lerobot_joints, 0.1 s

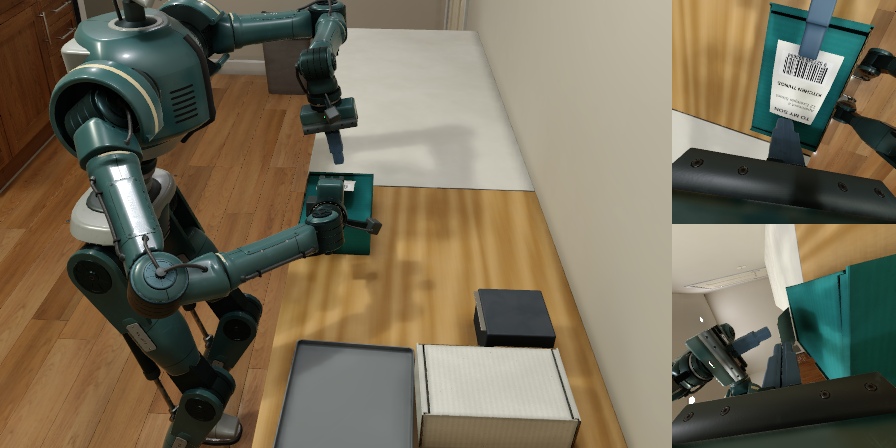R joints 40 45 -56 101 133 -50 10, 414 -32 984, -8 98 -18, 1 -17 -98, 0. L joints 93 28 -90 116 -99 92 4, 406 65 1008, 20 3 -98, -97 -11 -20, 0. Torso joints 420. Base. Camera 607 -1213 1673, -13 83 -54, 99 16 0
{"right_j1.pos": 40.2, "right_j2.pos": 45.3, "right_j3.pos": -56.0, "right_j4.pos": 101.1, "right_j5.pos": 133.1, "right_j6.pos": -50.4, "right_j7.pos": 9.7, "right_grip.pos": 0, "left_j1.pos": 92.6, "left_j2.pos": 28.0, "left_j3.pos": -89.6, "left_j4.pos": 115.8, "left_j5.pos": -98.8, "left_j6.pos": 92.0, "left_j7.pos": 3.9, "left_grip.pos": 0, "t1.pos": 419.9, "forward.pos": 0.0, "left.pos": 0.0, "turn_left.pos": 0.0}

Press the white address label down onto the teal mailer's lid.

{"right_j1.pos": 38.1, "right_j2.pos": 44.2, "right_j3.pos": -55.8, "right_j4.pos": 98.7, "right_j5.pos": 132.9, "right_j6.pos": -51.3, "right_j7.pos": 6.7, "right_grip.pos": 0, "left_j1.pos": 90.4, "left_j2.pos": 27.7, "left_j3.pos": -91.6, "left_j4.pos": 116.0, "left_j5.pos": -102.4, "left_j6.pos": 90.0, "left_j7.pos": 4.3, "left_grip.pos": 0, "t1.pos": 419.9, "forward.pos": -0.1, "left.pos": 0.0, "turn_left.pos": 0.0}
